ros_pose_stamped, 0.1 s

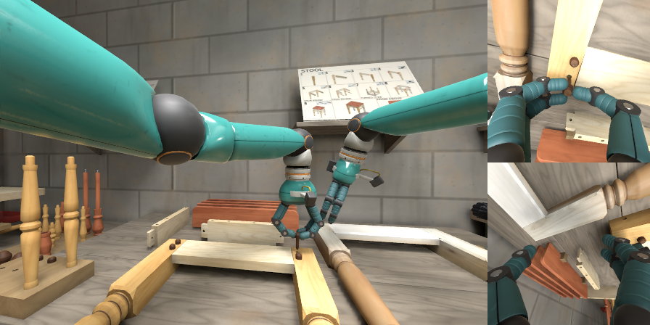R 739 -119 824, 27 25 -93, -92 37 -17, 98, tips 0 -58 145, 12 56 147, -12 57 147. L 646 -18 768, 4 -1 -100, -24 97 -2, 6, tips 0 14 129, 12 -9 130, -12 -9 131. Base. Head 12 0. Camera 181 19 959, 98 21 -1, 21 -98 0
right_pose: {position: {x: 0.7389, y: -0.1186, z: 0.8244}, orientation: {x: -0.563, y: 0.805, z: 0.025, w: 0.186}}
right_gripper: {position: 0.0975}
right_thumb: {thumb_x: 0.0000, thumb_y: -0.0582, thumb_z: 0.1453}
right_index: {index_x: 0.0115, index_y: 0.0562, index_z: 0.1470}
right_middle: {middle_x: -0.0115, middle_y: 0.0567, middle_z: 0.1469}
left_pose: {position: {x: 0.6458, y: -0.0183, z: 0.7677}, orientation: {x: -0.121, y: 0.992, z: -0.006, w: 0.020}}
left_gripper: {position: 0.0057}
left_thumb: {thumb_x: 0.0000, thumb_y: 0.0137, thumb_z: 0.1291}
left_index: {index_x: 0.0115, index_y: -0.0092, index_z: 0.1305}
left_middle: {middle_x: -0.0115, middle_y: -0.0090, middle_z: 0.1306}
base: {forward: 0.0000, left: 0.0000, turn_left: 0.000}
head: {pan: 0.211, tilt: 0.008}

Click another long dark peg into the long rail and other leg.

right_pose: {position: {x: 0.7389, y: -0.1189, z: 0.8244}, orientation: {x: -0.563, y: 0.805, z: 0.025, w: 0.186}}
right_gripper: {position: 0.0986}
right_thumb: {thumb_x: 0.0000, thumb_y: -0.0586, thumb_z: 0.1452}
right_index: {index_x: 0.0115, index_y: 0.0565, index_z: 0.1470}
right_middle: {middle_x: -0.0115, middle_y: 0.0571, middle_z: 0.1469}
left_pose: {position: {x: 0.6458, y: -0.0192, z: 0.7663}, orientation: {x: -0.121, y: 0.992, z: -0.006, w: 0.020}}
left_gripper: {position: 0.0018}
left_thumb: {thumb_x: 0.0000, thumb_y: 0.0113, thumb_z: 0.1277}
left_index: {index_x: 0.0115, index_y: -0.0074, index_z: 0.1297}
left_middle: {middle_x: -0.0115, middle_y: -0.0072, middle_z: 0.1298}
